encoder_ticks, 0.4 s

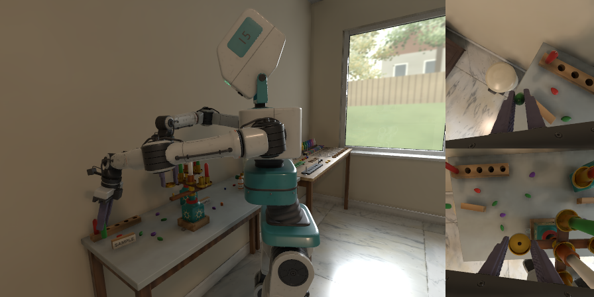R joints 101 13 -96 86 -79 87 -67, 466 -14 229, 0 0 -100, -66 -75 0, 48. L joints 84 17 -96 53 77 -68 48, 679 160 115, 30 4 -95, 14 -99 0, 19. Torso joints 399. Base. Camera 73 907 528, 16 -97 -16, -99 -16 -4
3196,2198,952,3021,1147,3038,1283,48,3006,2238,952,2652,2925,1277,2596,19,399,0,0,2048

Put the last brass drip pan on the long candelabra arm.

3178,2180,941,3055,1128,3013,1332,38,3006,2237,952,2652,2924,1276,2596,14,399,0,0,2048
